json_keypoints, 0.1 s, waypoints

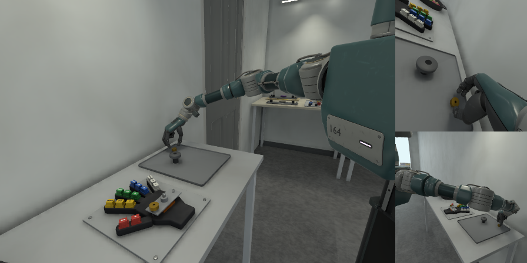R 527 -550 40, 4 2 -100, 91 42 4, 32, tips 15 23 124, 24 70 125, 7 70 125, -10 40 66, -21 39 60. Base. Camera 385 355 407, 2 -95 -31, -100 -1 -3
{"arm": {"points": [523.0, -552.4, 160.2, 503.8, -561.3, 39.3, 550.7, -539.6, 41.3], "thumb": [14.7, 23.3, 123.9], "index": [24.1, 70.1, 125.5], "middle": [6.8, 70.1, 125.4], "ring": [-9.8, 40.0, 66.0], "little": [-21.1, 38.8, 59.9]}, "base": [0.0, 0.0, 0.000]}

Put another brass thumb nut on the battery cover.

{"arm": {"points": [523.0, -552.7, 149.2, 504.0, -561.5, 28.3, 550.5, -540.0, 30.3], "thumb": [14.8, 23.8, 124.4], "index": [24.1, 68.6, 125.5], "middle": [6.8, 68.5, 125.4], "ring": [-9.9, 39.9, 65.8], "little": [-20.8, 38.7, 59.9]}, "base": [0.2, 0.1, 0.001]}
